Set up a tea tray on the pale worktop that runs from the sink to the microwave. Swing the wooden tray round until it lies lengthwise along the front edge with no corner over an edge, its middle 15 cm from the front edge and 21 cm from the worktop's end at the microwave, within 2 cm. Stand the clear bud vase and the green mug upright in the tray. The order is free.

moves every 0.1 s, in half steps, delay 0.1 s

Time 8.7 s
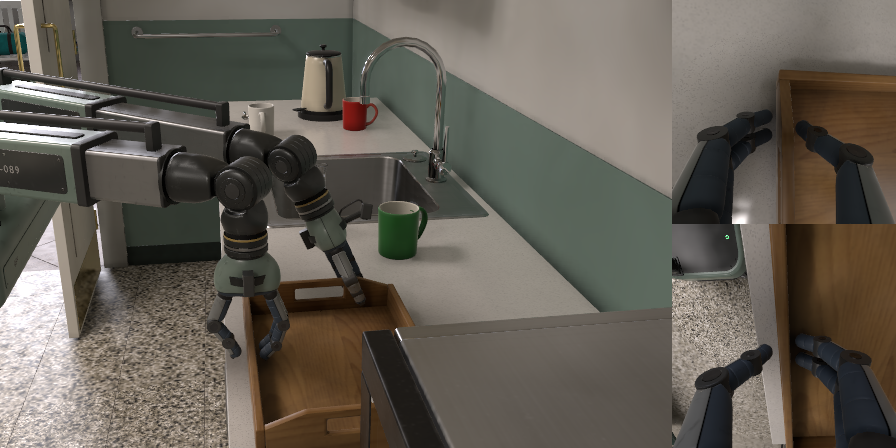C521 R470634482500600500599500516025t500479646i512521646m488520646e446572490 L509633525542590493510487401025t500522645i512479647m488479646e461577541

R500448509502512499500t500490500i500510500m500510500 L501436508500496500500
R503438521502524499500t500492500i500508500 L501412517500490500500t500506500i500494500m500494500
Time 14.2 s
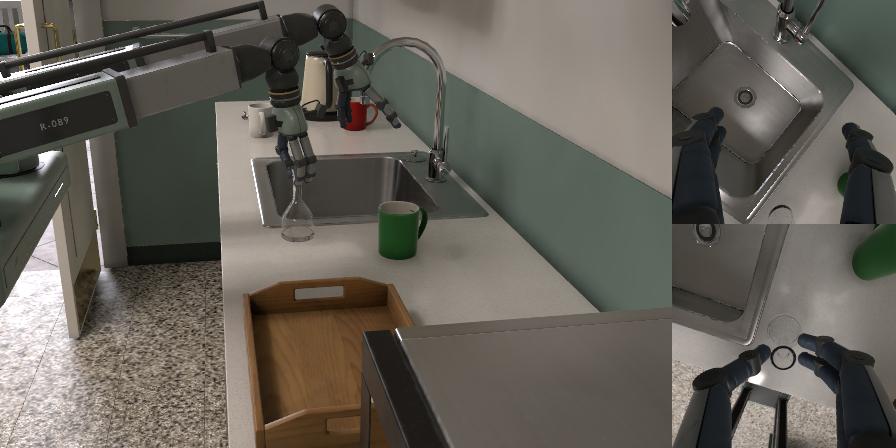C521 R481608606512599507552500415029t500477645i512523646m488523646e453552588 L519593658537590522572487432126t500575645i512427647m488426647e473543639

Rt500504499i500496499m500496499
Rt500503501i500496501m500496501
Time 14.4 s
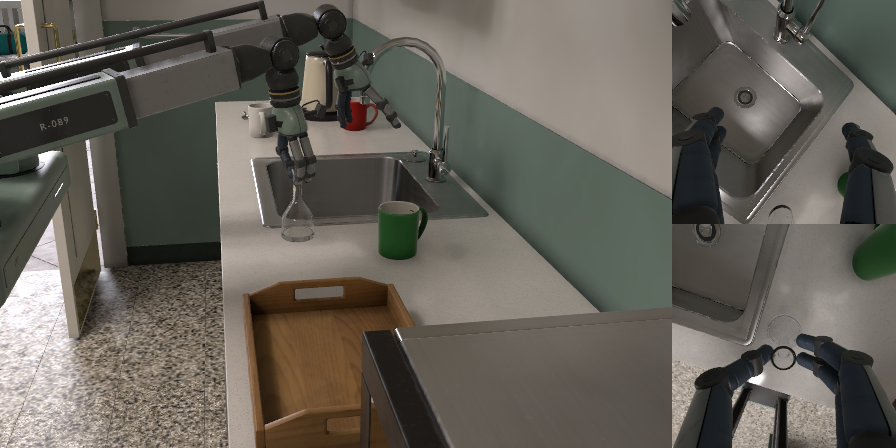C521 R481608606512599507552500415025t500480645i512521646m488521646e453552588 L519593658537590522572487432126t500575645i512427647m488426647e473543639

hold
Rt500503501i500496501m500496501
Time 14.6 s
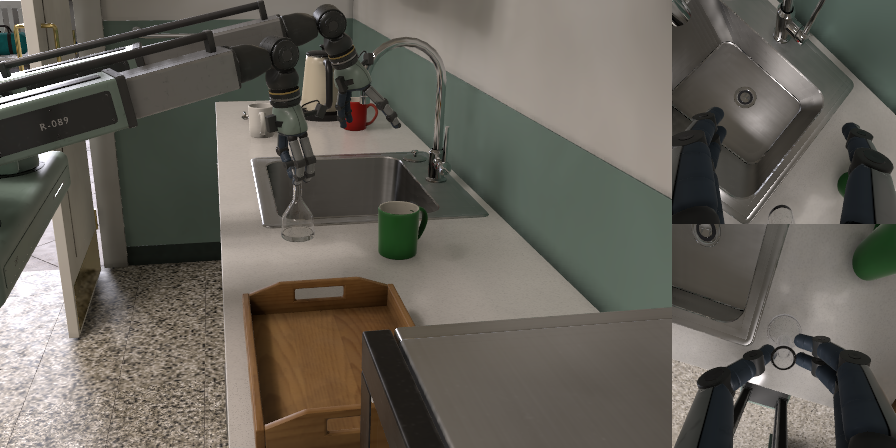C521 R481608606512599507552500415020t500482645i512519646m488519646e453552588 L519593658537590522572487432126t500575645i512427647m488426647e473543639

Rt500504500i500495500m500495500
Rt500505500i500494500m500494500
